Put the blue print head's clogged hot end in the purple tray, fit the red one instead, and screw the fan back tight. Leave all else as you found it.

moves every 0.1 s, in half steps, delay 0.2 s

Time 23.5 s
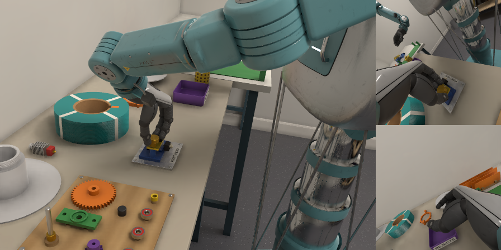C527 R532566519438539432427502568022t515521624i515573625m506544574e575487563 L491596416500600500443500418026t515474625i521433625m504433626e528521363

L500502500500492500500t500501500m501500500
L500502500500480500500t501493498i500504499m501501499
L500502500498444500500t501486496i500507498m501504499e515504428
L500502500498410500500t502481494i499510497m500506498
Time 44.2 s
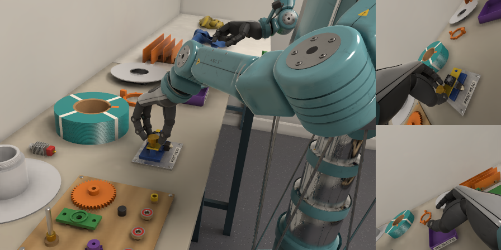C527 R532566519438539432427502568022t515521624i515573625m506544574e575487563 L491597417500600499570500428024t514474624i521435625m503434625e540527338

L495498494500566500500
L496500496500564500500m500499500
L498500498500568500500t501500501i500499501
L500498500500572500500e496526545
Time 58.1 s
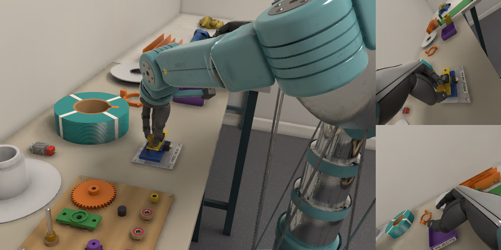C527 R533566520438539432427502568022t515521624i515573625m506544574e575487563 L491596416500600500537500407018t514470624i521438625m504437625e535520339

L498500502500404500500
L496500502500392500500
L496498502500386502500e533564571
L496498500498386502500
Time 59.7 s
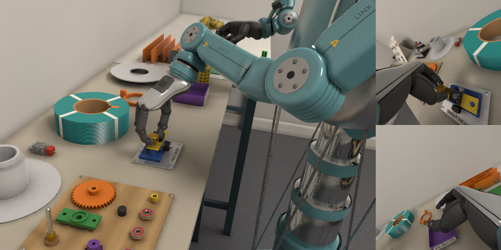C527 R533566520438539432427502568022t515521624i515573625m506544574e575487563 L490596417500600500573500568018t516470625i521436626m504438626e549545373

L488444479501540512500
L483446467499554514500t500487496i500510497m501504498e491484402
L480450462498562516500t500485496i500512496m501505498
L478456460496562518500t500483495i500513496
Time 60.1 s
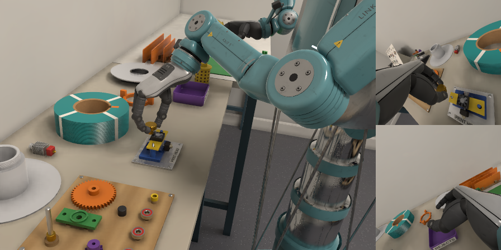C527 R533566520438539432427502568022t515521624i515573625m506544574e575487563 L488587415495600501582504556018t516470624i521436626m504438626e548544365

L476462460496562518500m500506498
L476466460494562519500i499512496
L476466458490562519500t502482494m500506497e507446405
L474466456488560519500e508438411
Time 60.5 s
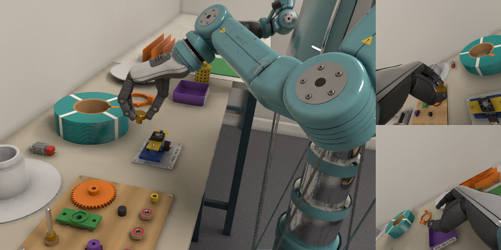C527 R533566519438539432427502568022t515521624i515573625m506544574e575487563 L483577406483598503598517515018t515470624i522437625m504438626e548538342

L471464452488558519500e510436419
L471464450488556519500e511434427
L474466454488550517500
L479470464489536513500
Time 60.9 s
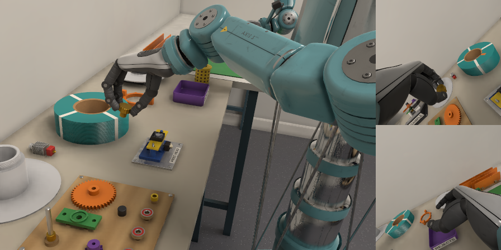C527 R533566519438539432427502568022t515521624i515573625m506544574e575487563 L478570397471595504591529470017t515470624i522437625m504438625e550526324

L486478477495522507500
L493490491498510502500t502484495i499511496
Lt502488497i499508497m500504499
hold
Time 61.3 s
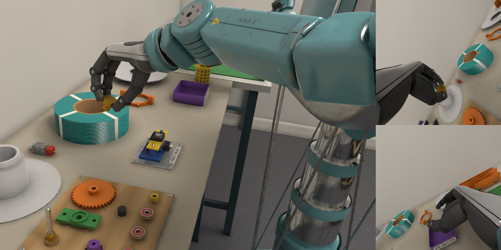C527 R533566519438539432427502568022t515521624i515573625m506544574e575487563 L473564390463593507576534444017t515470624i522437625m504438625e551515315

hold
Lm501504498
R500502496500498500500
R499506488500496500500
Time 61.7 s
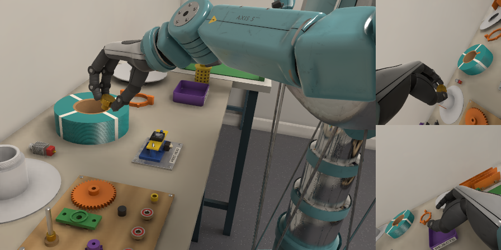C527 R533566519438539432427502568022t515521624i515573625m506544574e575487563 L473563389463593507575534443018t515471624i521437625m504438625e551515314

R496510478500492500500
R493514467502486498500
R492518455502482498500
R491520443504478500500
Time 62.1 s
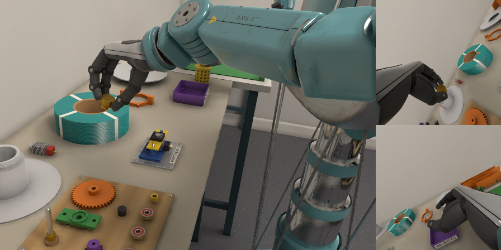C527 R532568517440539430425502566022t515521624i515573625m506544574e576488564 L473563389463593507575534443018t515471624i521437625m504438625e551515314

R487522431504474502500
R486522419506468501500e522542494
R485522409509462505500e513550491
R482520397511456507500e507556487
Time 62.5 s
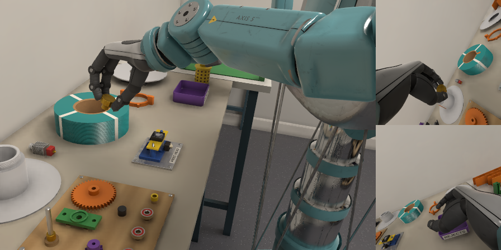C527 R530572503453541422414500552022t515521624i515573625m506544574e583497563 L473563389463593507575534443018t515471624i521437625m504438625e551515314

R481520387513452511500e499562484
R481516379517446514500
R478512377522442520500
R478508377525442526500
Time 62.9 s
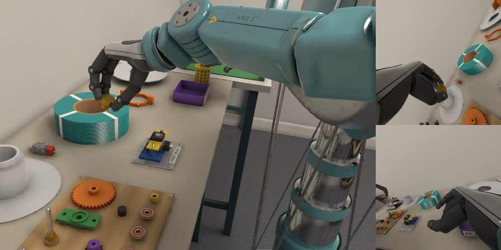C527 R527577480477545414403491521022t515521624i515573625m506544574e583510559 L473563389463593507575534443018t515471624i521437625m504438625e551515314

R477504380529440531500e454570460
R473500384533440535500e438562456 Lt500487497
R470498392538440539500
R465494403542442542500
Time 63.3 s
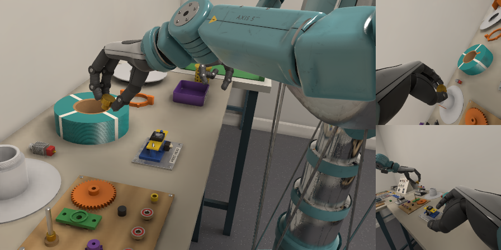C527 R524579457500557418405475482022t515521624i515573625m506544574e579522554 L473563389463593507575534443018t515471624i521437625m504438625e551515314

R460490415545444546500
R455486428547450548500e418526439
R448482441547454550500e420518437
R445476451547460548500
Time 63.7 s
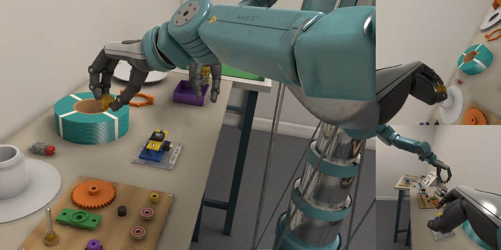C527 R517579438509580441432462437022t515521624i515573625m506544574e562531542 L473563389463593507575534443018t514471625i521437625m504437625e551515314

R448474461546466544500
R451474470546476538500
R456476478541484530500
R460476484534490525500e455492448
